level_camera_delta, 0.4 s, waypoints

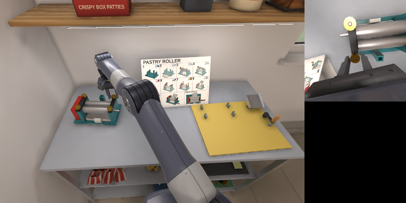R -219 583 604, 0 100 0, -99 0 -11, 33. Base. Head -3 46. Camera 718, 0 72 69, 100 0 0

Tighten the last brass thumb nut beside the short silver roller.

R500500500500500500467 B500500500
